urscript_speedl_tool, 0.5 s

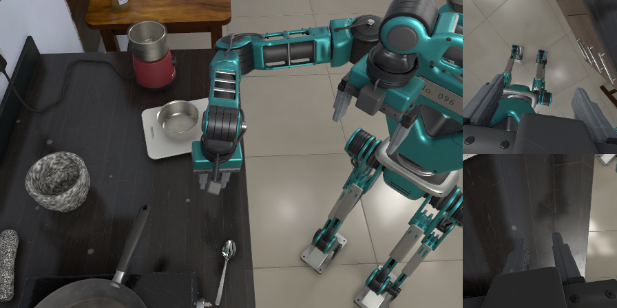R -47 762 485, -12 99 5, 98 12 13, 34. L 223 537 446, 0 100 0, -73 0 68, 94. Camera 842, -1 81 59, 100 1 0

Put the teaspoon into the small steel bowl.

speedl(in_tool([-0.228, 0.011, 0.013, -0.17, -0.06, 0.46]), a=5) # right
rq_move(162) # right
speedl(in_tool([0.000, 0.000, 0.000, 0.00, 0.00, 0.00]), a=5) # left
rq_move(0) # left
